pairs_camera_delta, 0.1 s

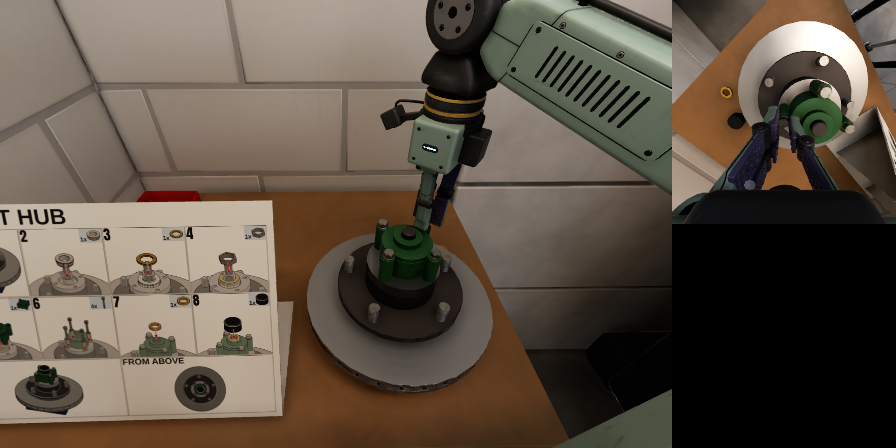R 130 -14 451, 0 77 64, -62 50 -60, 12. Base. Camera 489, 0 -76 -65

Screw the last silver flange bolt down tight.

rotation rx=+0.0 ry=-1.1 rz=-1.0 grip=+10 | base forward=+0 left=+0 turn_left=+0.0
